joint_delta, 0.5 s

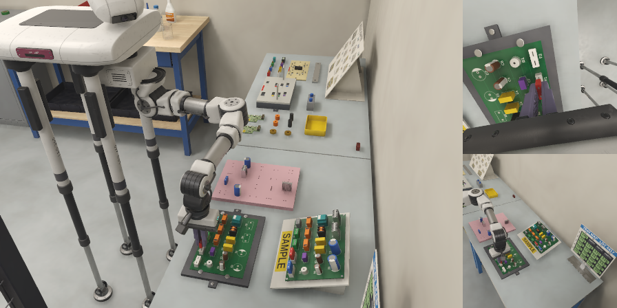R joints 11 96 93 88 84 87 -9, 564 -463 41, 0 0 -100, -100 -1 0, 8. Torso joints 629. Base. Camera 885 -1240 952, -22 78 -58, 97 24 -4

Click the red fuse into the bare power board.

R501491509500508491499492
